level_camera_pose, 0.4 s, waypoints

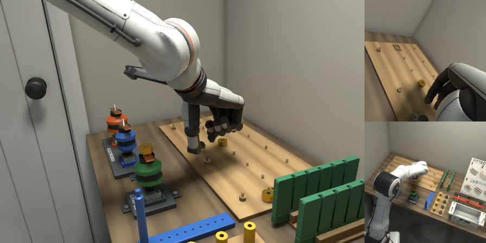R 43 321 623, 3 100 5, 60 -6 80, 14, tips 24 42 155, 25 91 157, 9 62 106, -14 57 94, -30 55 84. Camera 1228, -2 38 93, 100 5 0
R511580406503600505560494580014t500500500i500500500m500500500r500500500l500500500

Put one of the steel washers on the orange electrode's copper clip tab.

R513583404503600504559495580013m500500499
